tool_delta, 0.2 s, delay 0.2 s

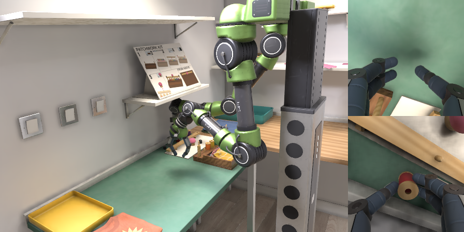R -12 635 1712, -1 100 -4, -3 -4 -100, 21, tips 0 -19 145, 12 18 147, -12 19 147. L -5 557 1271, -1 100 0, -96 -1 27, 27, tips 0 23 146, 12 -21 147, -12 -22 147. Base. Camera 670, -2 28 96, 100 6 0

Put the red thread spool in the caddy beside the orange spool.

R499507483513484499485t500509497i500493498m500493498 L500500500500500500499t500500500i500500500m500500500 B500500500
